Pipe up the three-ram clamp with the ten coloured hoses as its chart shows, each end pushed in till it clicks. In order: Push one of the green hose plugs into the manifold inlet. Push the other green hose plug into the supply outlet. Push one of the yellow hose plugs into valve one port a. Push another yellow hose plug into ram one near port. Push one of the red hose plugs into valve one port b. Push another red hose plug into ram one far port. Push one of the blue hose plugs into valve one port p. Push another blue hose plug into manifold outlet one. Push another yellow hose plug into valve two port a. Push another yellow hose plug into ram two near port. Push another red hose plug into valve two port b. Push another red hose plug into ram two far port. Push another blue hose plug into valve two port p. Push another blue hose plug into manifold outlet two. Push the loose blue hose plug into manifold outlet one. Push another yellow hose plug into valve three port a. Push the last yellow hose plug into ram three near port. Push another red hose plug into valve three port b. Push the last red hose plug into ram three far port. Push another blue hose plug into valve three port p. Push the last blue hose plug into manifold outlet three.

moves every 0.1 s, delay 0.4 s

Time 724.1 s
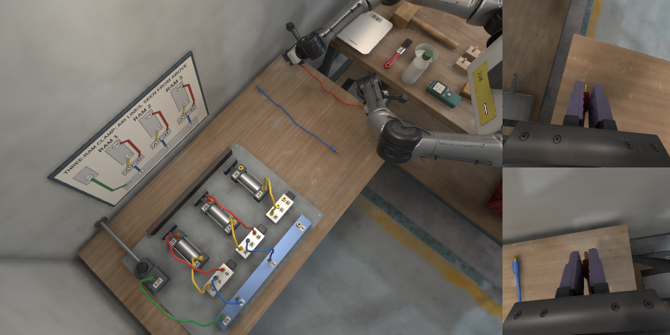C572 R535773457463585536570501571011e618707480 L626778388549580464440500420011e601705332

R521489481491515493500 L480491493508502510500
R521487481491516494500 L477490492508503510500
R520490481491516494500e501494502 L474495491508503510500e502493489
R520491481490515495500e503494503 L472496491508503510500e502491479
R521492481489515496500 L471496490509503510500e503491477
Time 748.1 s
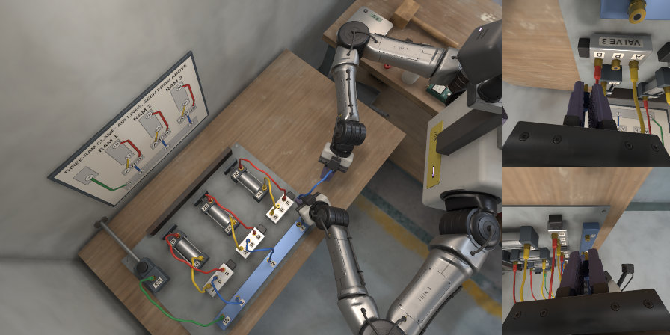C572 R559755321475582448590500456011e579715426 L537762302465582546420500440011e568695206

R492515481500501500500 L473511486
R490517476 L466515487e500509498
R489516477 L466518493500501500500
R492515484 L476518502
R495513491 L487515507
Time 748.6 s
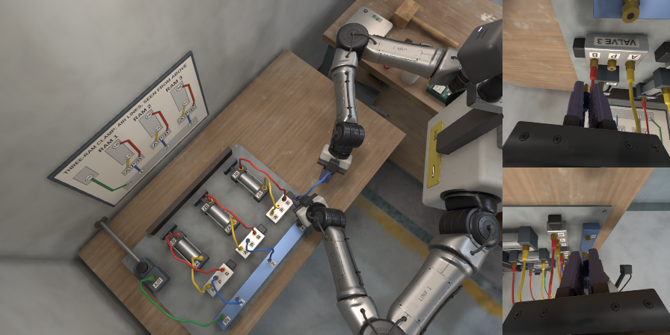C572 R557758317475582448590499456011e577717422 L532765299465582546420500440011e569696205

R499508496 L496509505
R500503499
L500501500
L500500500
hold
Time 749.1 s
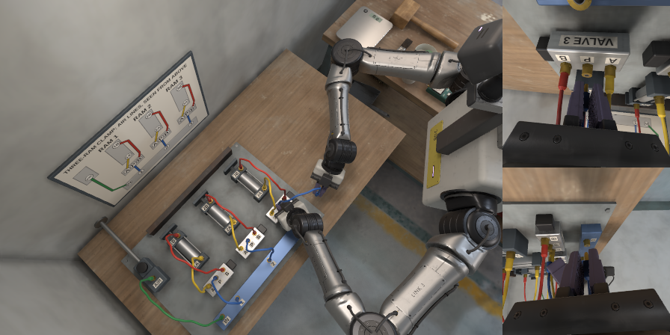C572 R554765310475582448590500455011e575722414 L521772299466582546419500441011e565700209

hold
hold
R499499500
hold
hold
hold
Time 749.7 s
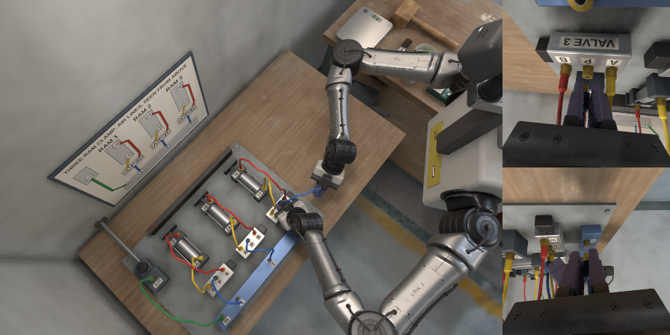C572 R554765310475582448590500455011e575722414 L521773299466582546420500441011e565700209

L501503500
L501506500
L500507500
L499507500
L500508500
L501509500
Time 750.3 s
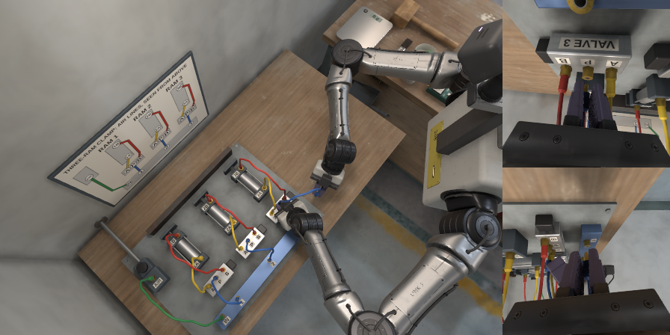C572 R553765310475582448589500455011e575722414 L522774299466582546420500441011e565700209

L501507500
hold
hold
hold
hold
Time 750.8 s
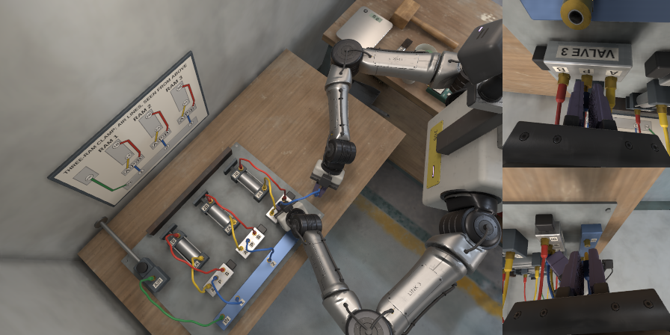C572 R553765310475582448590500455011e575722414 L521777299465582546420500441011e564703210

L501507499
L502511499
L502513498
R501501501 L502515498
L502514498498499498500
L503511497
hold
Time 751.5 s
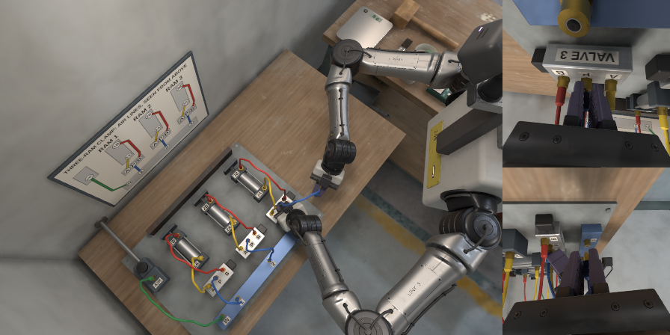C572 R553765310474582448589500455011e575722414 L521779299465581548419500441011e565704209

L503510497
L502504498
L501497500
L501496500
hold
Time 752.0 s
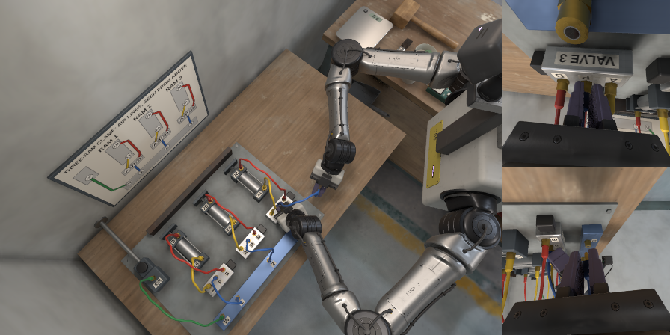C572 R553765310474582448589500455011e576722414 L521779299465580548419500441011e565704209

hold
hold
L501496500501500500510
L501496500501500500508
hold
hold
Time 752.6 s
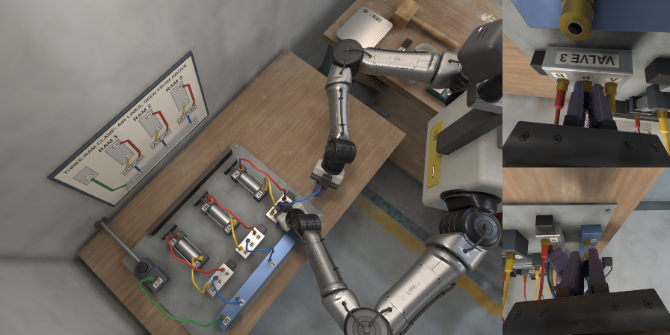C572 R553765310475582448590500455011e575722414 L521779299466582546420500440011e564704210

L501498498
L506494492
R498500498 L511487484
R493503487 L517476476e525486475
R485506475e492500474 L519467473e532486470
R479509465e490501463 L519460473e537494468
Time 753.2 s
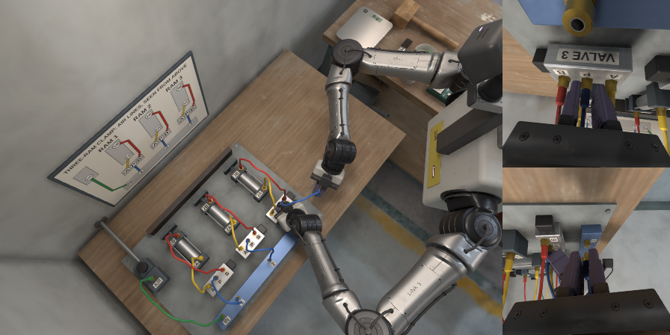C572 R553765310475582448589500455011e576722414 L523776297466582546420500440019e566703208

R476510462 L517457475e539498470
R479513464 L516455478
R482513469 L514453481
R488514479 L512451484
R493513488 L510450487
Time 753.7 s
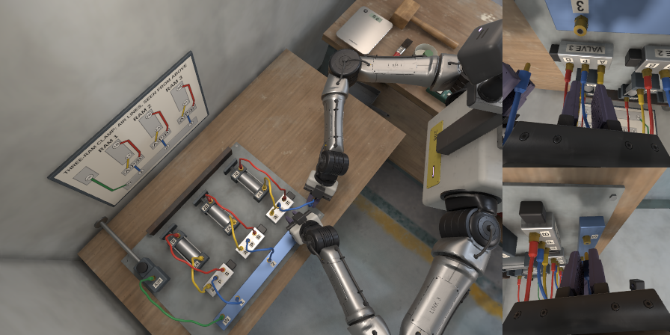C572 R545768297475582448590499456011e572723401 L532759285466582546420500440019e583699193

R497509496 L508449490
L506449492499501500500
L504449493495501497500
R500500500 L503450494492500494500e489478508
L502456497488500492500e481472513
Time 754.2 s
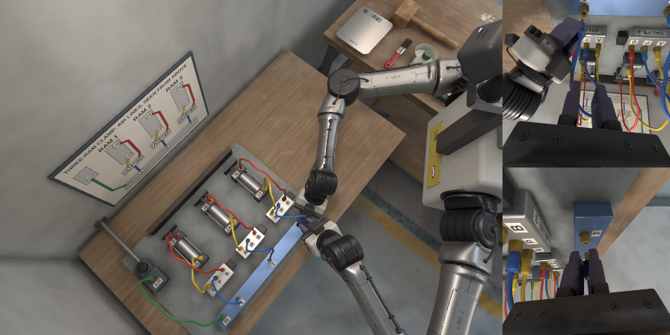C572 R540775287475582448589500455011e572727389 L539731276466582546420500440019e596697186

L501463498486500490500e478468517
L499472500485500489500
L498477501485500489500
L498482502485500489500
L499484502485500489500e481471524
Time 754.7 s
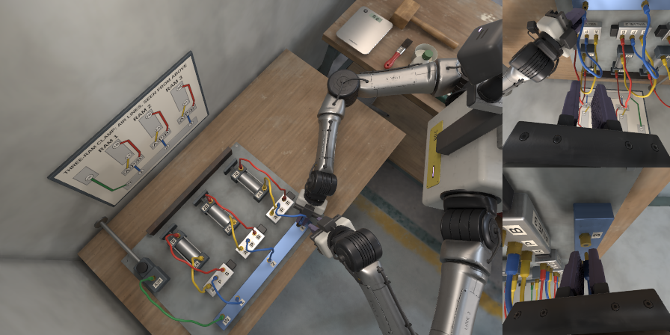C572 R540775287474582448589500455011e572727389 L540709274478593530420500441019e591687190

L499487502485500490500e483473524
L498489502487500491500e486477522
L499494502492500494500
hold
hold
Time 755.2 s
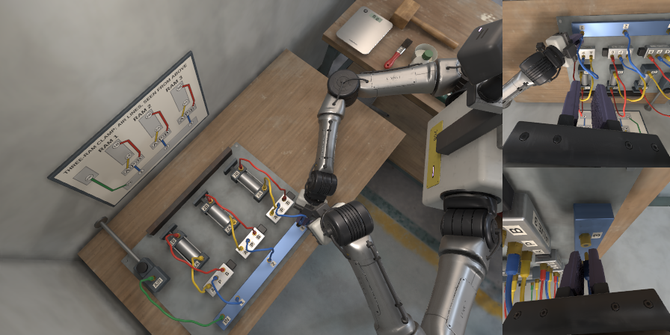C572 R540775287474582448589500455011e572727389 L540700275495600507420500441019e581672201

hold
hold
hold
hold
L499501500
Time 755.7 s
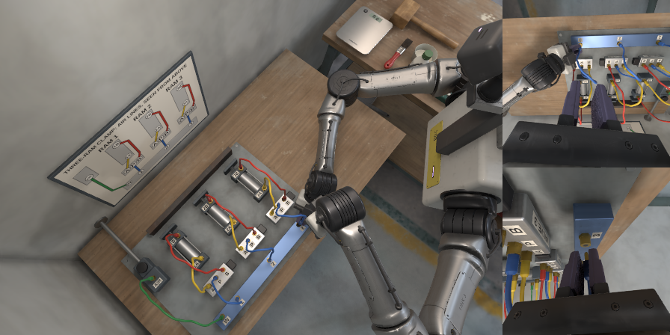C572 R540775287475582448590500455011e572727389 L539699275500600500420500441019e578669205

hold
hold
hold
R500504500
R500507500
R501508499
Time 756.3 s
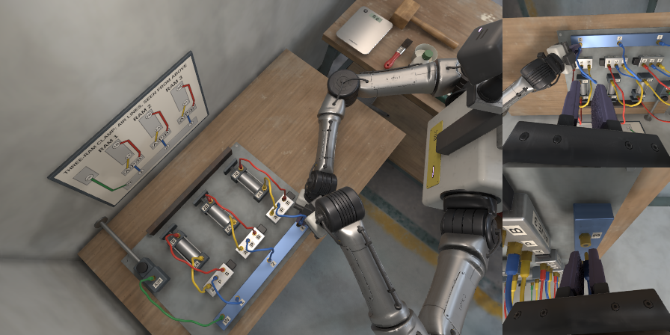C572 R540775287475582448589500455011e572727389 L539699275500600500420500441019e578669205

R501506499
R500508500
R499509501
R500507501
R500506500501500500500
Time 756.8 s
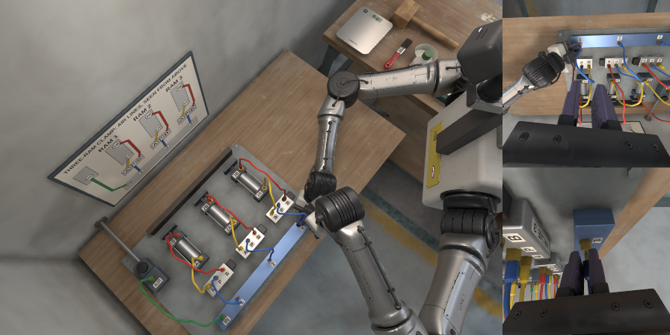C572 R540778287475582448590500455011e572729389 L539699275500600500420500441019e578669205

hold
hold
R500507501
R500512502
R500514502
R500516502
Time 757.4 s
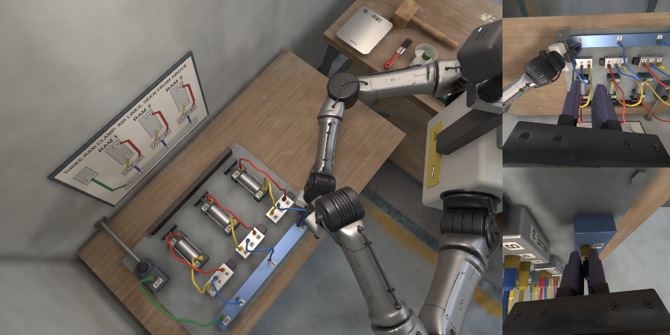C572 R540779287474581448590500456011e573730389 L539699275500600500420500441019e578669205

R500513503
hold
R501512504 L501500500
R501511504
R500505502
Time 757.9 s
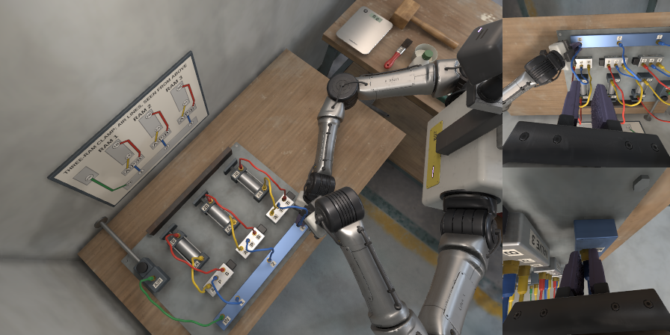C572 R540781287474580446590500456011e573732389 L539699275500600500420500441019e578669205

R499499500
R499497500e497492494
hold
hold
hold
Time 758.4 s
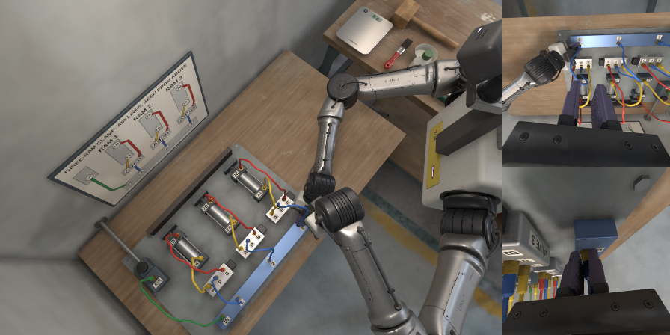C572 R540781287474581447590500456011e573731389 L539699275500600500420500441019e578669205

R499497500500500500510
R499497500500500500508
hold
hold
hold
hold
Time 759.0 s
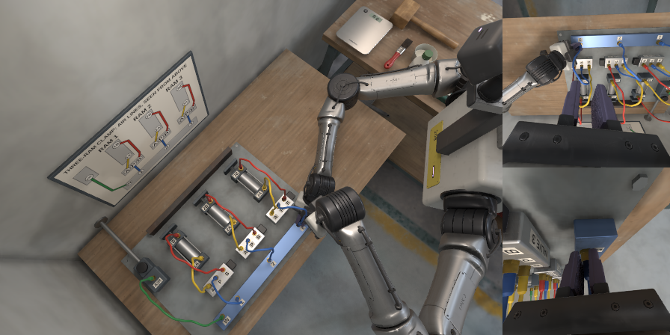C572 R540781287475582449590500456011e573730388 L539699275500600500420500441019e578669205

R502501502
R504495509
R508488517
R515481527502500499500
R522479533505500498500
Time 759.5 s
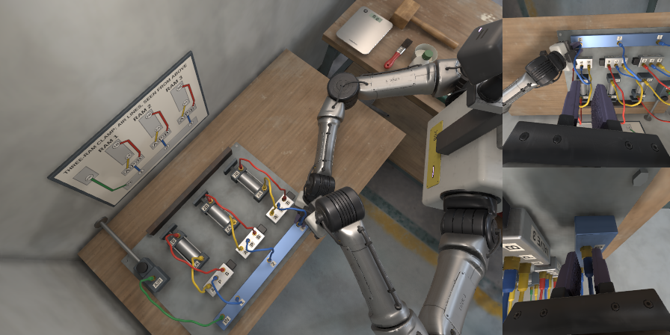C572 R540780287475582449590500456019e572729388 L539699275500600500420500441019e578669205

R528480536509500496500
R531483536512500494537e499473523 L500500500500500500537
R534485537513500493500e500473521
R535487538514500492500e501474520
R536488539515500492500
